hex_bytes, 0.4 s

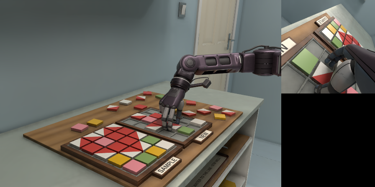R 116 323 788, 0 100 0, -58 0 -81, 50, tips 13 8 105, 20 70 105, 6 70 105, -8 34 51, -19 34 45. Base. Camera 360, 1 27 96, 100 -4 0

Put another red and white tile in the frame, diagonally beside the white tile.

80278E70080C7FE8105F88008008008008008008008008008017FE8348097F881E800800800
